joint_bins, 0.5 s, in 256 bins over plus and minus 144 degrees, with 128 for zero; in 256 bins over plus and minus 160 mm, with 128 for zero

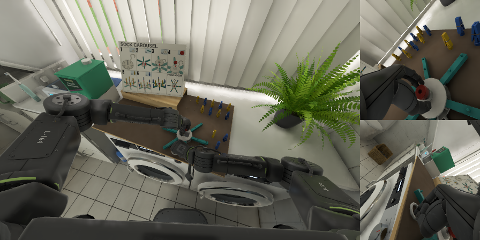R joints 44 35 -85 123 6 -52 35, 400 31 24, 35 9 -93, 47 85 26, 0, tips 18 37 68, 14 40 105, 5 37 62, -9 34 56, -19 33 50. L joints 84 27 -107 105 45 -52 66, 499 -5 60, -3 1 -100, -85 52 3, 34, tips 12 -16 104, 20 -63 106, 5 -63 105, -8 -34 55, -18 -33 50. Torso joints 804. Base. Head 2 49. Camera 131 4 580, 65 2 -76, 4 -100 0

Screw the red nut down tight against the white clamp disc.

128 128 128 128 128 128 128 0 128 128 128 128 128 128 128 128 128 128 128 128 128 128 128 130 122 125 126 130 115 150 66 128 123 128 128 135 128 128 134 128 128 128 128 128 128 128 128 128 128 128 128 128
